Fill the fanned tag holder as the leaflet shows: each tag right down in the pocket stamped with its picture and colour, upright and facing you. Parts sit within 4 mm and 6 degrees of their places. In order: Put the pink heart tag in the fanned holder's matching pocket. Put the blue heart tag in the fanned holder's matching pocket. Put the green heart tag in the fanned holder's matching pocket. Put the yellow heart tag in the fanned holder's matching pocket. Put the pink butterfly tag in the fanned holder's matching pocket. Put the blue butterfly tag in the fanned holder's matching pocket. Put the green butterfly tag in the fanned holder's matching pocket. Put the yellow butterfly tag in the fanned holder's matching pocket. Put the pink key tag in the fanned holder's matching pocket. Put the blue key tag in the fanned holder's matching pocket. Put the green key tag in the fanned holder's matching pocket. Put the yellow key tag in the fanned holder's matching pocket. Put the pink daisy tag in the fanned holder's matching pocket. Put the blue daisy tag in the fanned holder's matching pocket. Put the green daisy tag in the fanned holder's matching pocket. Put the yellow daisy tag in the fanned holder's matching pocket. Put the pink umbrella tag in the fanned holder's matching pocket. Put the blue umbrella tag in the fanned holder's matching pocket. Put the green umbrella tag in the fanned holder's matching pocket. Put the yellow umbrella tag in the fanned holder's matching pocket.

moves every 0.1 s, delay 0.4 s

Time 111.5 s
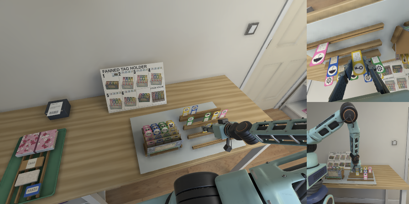C545 R577673371483576562403500474037e604548277 E485545

hold
R500501501
R500501500
R500502500
hold
R500502501
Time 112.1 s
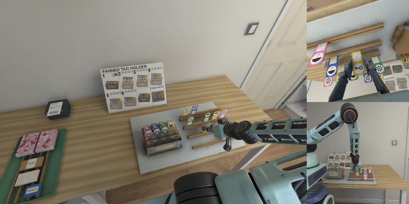C545 R577673372483577562403500474037e604548278 E485545

R500503500
R500504500
R500505500
R500505500
R500504500
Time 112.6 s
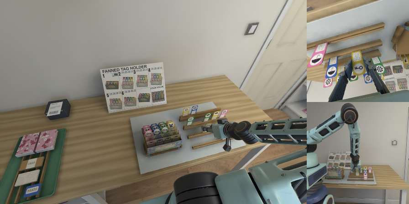C545 R577674372483577562403500474037e604549278 E485545

R500503500
R500502500
hold
hold
R500501500500500500519
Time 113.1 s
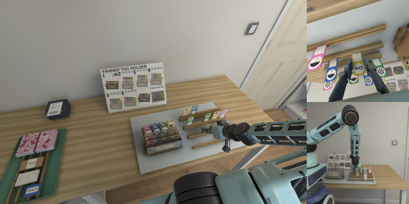C545 R577676372483577562403500474037e605551279 E485545

hold
hold
hold
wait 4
R500493500498500499500
R500482500493500498500
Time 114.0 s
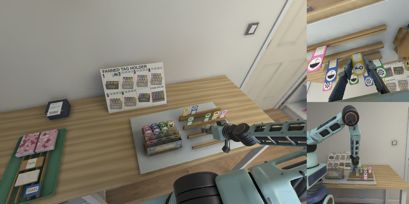C545 R577677372483577562403500474042e605551279 E485545

R500471499488500497500
R499462499484499496500
R499464500485496495500
R499478501490490494500
R500492500495485495500
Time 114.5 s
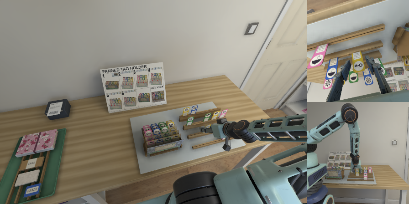C545 R577673372484580558403500474056e601545282 E485545

R501498500497483495500
R500500500497482495500
R499500501497482495500
R500500501498482495500
R500500501498482495500
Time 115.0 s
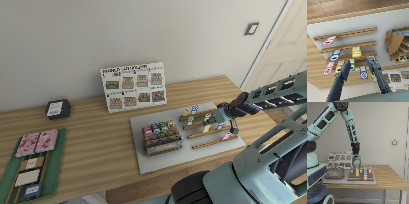C545 R577659371486591538409503458056e584527289 E485545

R500500501497482495500
R499500501497482495500
R499500500497483495464
R500500500497483495500
R500500501497482495500
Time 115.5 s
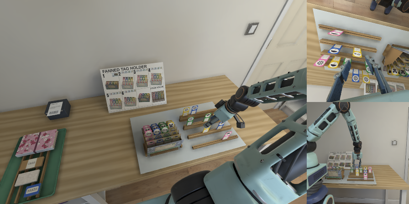C545 R577659372484594529427508432056e585529291 E485545

R500500501497482495500
R499500501497482495500
R499499501497483495500
R500499500497483495500
R500500500497483495500
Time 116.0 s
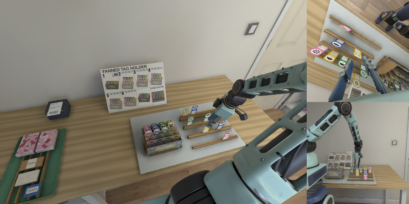C545 R576659372485597517458510410024e586532295 E485545

R500500501497483495500
R500500501497482494500
R500500501497482494500
R500500500497483495500
R500502500498485496500
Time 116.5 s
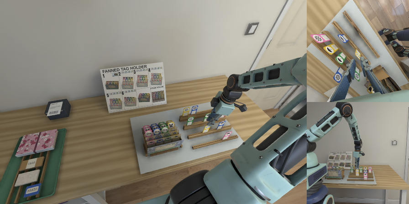C545 R576659372489599508487507401020e585533299 E485545

R500505501498489496500
R500506500499494497500
R500504500499497499500
hold
hold
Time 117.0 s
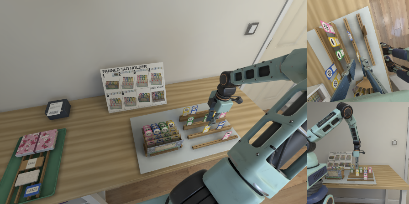C545 R576660373498600501522501403020e583534304 E485545

hold
R500507500
R500514500e506508504
R500516500
R501514500501500500500
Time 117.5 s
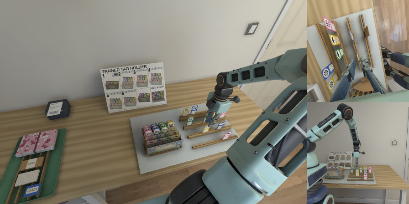C545 R576661373500600500527500404020e583535305 E485545

R500508500
hold
hold
R500500500500500500480
hold
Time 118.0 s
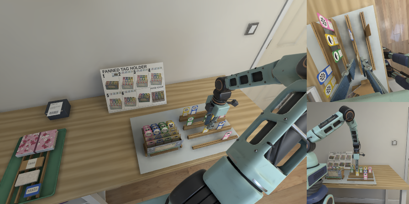C545 R576667373500600500526500404020e585538308 E485545

hold
hold
hold
hold
hold
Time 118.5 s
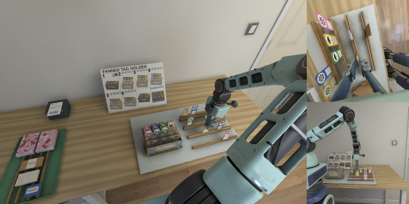C545 R576668373500600500526500404003e585539308 E485545

hold
R500487500
R499474500
R496462500499500500500
R491457500498500500500
R480459502495500499500
